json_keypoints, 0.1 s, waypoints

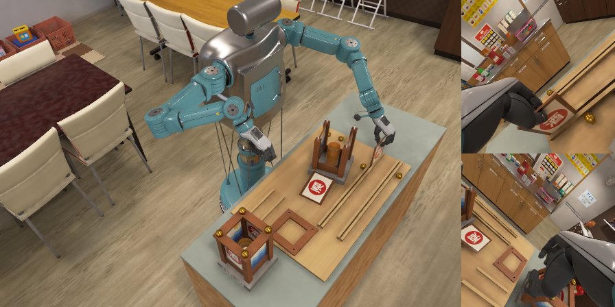R 401 -360 1156, 0 0 -100, 100 0 0, 18, tips 17 24 107, 17 70 108, 6 44 75. L 630 184 938, 0 0 -100, -100 0 0, 0, tips 15 -38 124, 21 -53 125, 3 -53 126. Base. Camera 971 -1005 2101, -52 45 -73, 73 68 -10
{"right": {"points": [401.2, -359.6, 1275.7, 382.2, -359.8, 1155.7, 419.7, -359.9, 1155.6], "thumb": [17.0, 24.1, 106.5], "index": [16.9, 69.6, 107.7], "middle": [6.3, 43.7, 74.6]}, "left": {"points": [630.2, 184.8, 1057.5, 619.6, 184.3, 937.6, 639.6, 184.3, 937.5], "thumb": [15.0, -38.1, 124.1], "index": [20.8, -52.8, 124.6], "middle": [3.3, -52.9, 125.6]}, "base": [0.0, 0.0, 0.000]}

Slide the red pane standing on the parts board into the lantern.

{"right": {"points": [401.2, -359.7, 1275.3, 382.0, -360.0, 1155.4, 419.9, -360.1, 1155.3], "thumb": [16.9, 23.9, 106.5], "index": [16.5, 70.1, 108.1], "middle": [6.3, 43.7, 74.7]}, "left": {"points": [630.2, 184.8, 1091.8, 619.7, 184.5, 971.8, 639.7, 184.5, 971.7], "thumb": [17.2, -56.2, 117.3], "index": [20.1, -43.8, 120.6], "middle": [4.3, -45.0, 121.7]}, "base": [0.0, 0.6, 0.000]}
